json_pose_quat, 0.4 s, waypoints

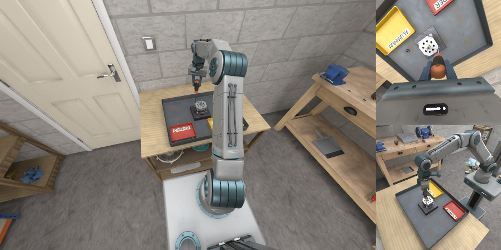R 688 -73 261, 0 0 -100, 44 90 0, 31. Base. Camera -4 134 756, 60 -13 -79, -21 -98 0
{"arm": {"position": [0.688, -0.073, 0.261], "rotation": [0.001, -0.227, -0.974, -0.002], "gripper": 0.031}, "base": [0.000, 0.000, 0.000]}

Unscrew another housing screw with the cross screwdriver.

{"arm": {"position": [0.690, -0.074, 0.257], "rotation": [0.003, 0.252, -0.968, -0.007], "gripper": 0.000}, "base": [0.000, 0.000, 0.001]}
